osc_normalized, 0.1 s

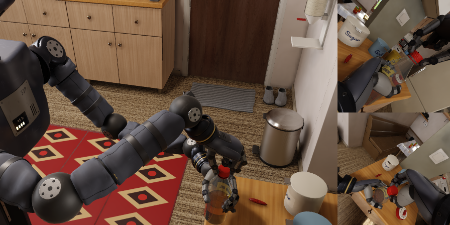R 688 -5 1101, 0 0 -100, 95 32 1, 22, tips 9 28 123, 24 64 124, 6 67 125, -10 43 56, -22 42 51. L 688 -32 1003, 0 -100 -8, -100 0 1, 33, tips 16 -18 123, 21 -69 124, 4 -64 125, -12 -69 121, -27 -89 109. Camera 703 -639 1714, -20 79 -58, 97 25 0

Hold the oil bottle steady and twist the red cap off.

[-0.003, 0.006, 0.000, -0.006, 0.003, 0.192, 0.84, 0.000, -0.017, 0.010, 0.001, 0.010, 0.004, 0.000, 0.009, 0.006, 0.000, 0.000, 0.000, 0.000, 0.000, 0.000, 0.000, 0.000, 0.000, 0.000, 0.000, 0.000, 0.61, 0.000, 0.000, 0.000, 0.000, 0.000, 0.000, 0.000, 0.000, 0.000, 0.000, 0.000, 0.000, 0.000, 0.000, 0.000]
